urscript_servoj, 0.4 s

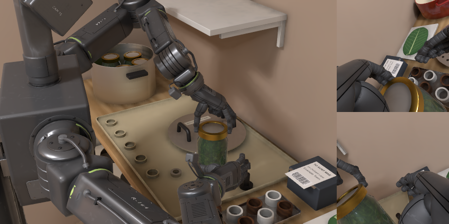R joints 87 66 -119 138 146 29 8, 418 -57 208, 7 96 -27, 100 -7 0, 81, tips 12 -20 98, 17 98 99, 3 99 100, -11 99 97, -24 96 79. L joints 114 33 -103 129 68 -70 85, 433 24 248, 0 -1 -100, -95 31 0, 67, tips 13 1 105, 19 -79 105, 5 -79 106, -9 -36 47, -18 -35 42. Torso joints 793. Base. Camera 93 -882 832, 21 85 -49, 97 -26 -3
servoj([1.5268, 1.1479, -2.0718, 2.4110, 2.5409, 0.5013, 0.1333]) # right
rq_move(0) # right
set_thumb([0.012, -0.020, 0.098]) # right
set_index([0.017, 0.098, 0.099]) # right
set_middle([0.003, 0.099, 0.100]) # right
set_ring([-0.011, 0.099, 0.097]) # right
set_little([-0.024, 0.096, 0.079]) # right
servoj([1.9934, 0.5786, -1.8051, 2.2494, 1.1887, -1.2243, 1.4749]) # left
rq_move(42) # left
set_thumb([0.013, 0.001, 0.105]) # left
set_index([0.019, -0.079, 0.105]) # left
set_middle([0.005, -0.079, 0.106]) # left
set_ring([-0.009, -0.036, 0.047]) # left
set_little([-0.018, -0.035, 0.042]) # left
set_torso([0.793])
set_base([0.000, 0.000, 0.0000])

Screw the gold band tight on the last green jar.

servoj([1.4494, 0.8705, -2.0690, 2.4156, 2.6313, 0.8379, 0.0736]) # right
set_thumb([0.013, -0.020, 0.098]) # right
set_ring([-0.011, 0.100, 0.096]) # right
servoj([2.1739, 0.4192, -1.8539, 2.2479, 1.3205, -1.2414, 1.6969]) # left
rq_move(88) # left
set_thumb([0.014, -0.038, 0.100]) # left
set_index([0.017, -0.058, 0.105]) # left
set_middle([0.005, -0.059, 0.102]) # left
set_base([0.000, 0.000, -0.0002])
